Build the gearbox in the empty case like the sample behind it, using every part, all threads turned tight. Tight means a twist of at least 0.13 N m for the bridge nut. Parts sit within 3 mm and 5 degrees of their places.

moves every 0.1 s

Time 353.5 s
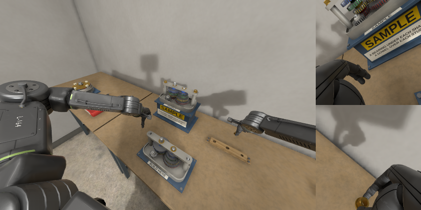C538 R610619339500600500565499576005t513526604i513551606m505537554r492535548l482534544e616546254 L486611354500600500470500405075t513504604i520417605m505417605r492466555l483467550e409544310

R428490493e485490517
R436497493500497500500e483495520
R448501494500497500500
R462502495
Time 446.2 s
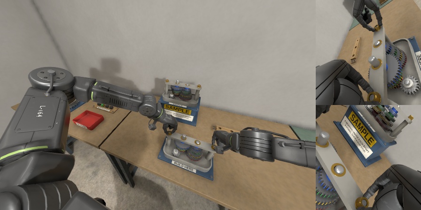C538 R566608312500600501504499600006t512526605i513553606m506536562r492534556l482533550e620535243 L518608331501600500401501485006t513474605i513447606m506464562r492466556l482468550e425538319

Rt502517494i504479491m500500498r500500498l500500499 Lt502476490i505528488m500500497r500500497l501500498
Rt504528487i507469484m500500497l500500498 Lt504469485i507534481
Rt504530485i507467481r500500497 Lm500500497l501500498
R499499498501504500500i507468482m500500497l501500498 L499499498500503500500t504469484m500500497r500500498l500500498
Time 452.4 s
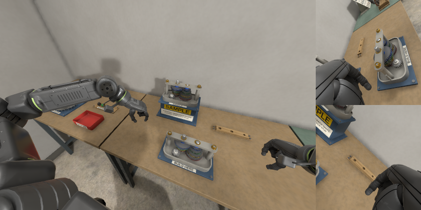C538 R592587288500600502537498593019t512517604i513562606m505536562r492534555l482533550e628537204 L483587332501600500401501486020t513483604i513438605m505464562r492466555l482467550e394549296

hold
hold
hold
hold
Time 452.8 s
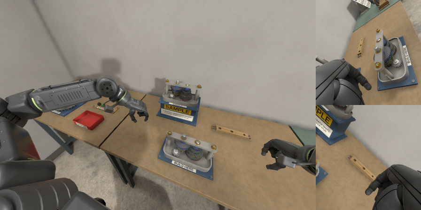C538 R592587288500600502537498593019t512517604i513562606m505536562r492534555l482533550e628537204 L483587332501600500401501486020t513483604i513438605m505464562r492466555l482467550e394549296

done
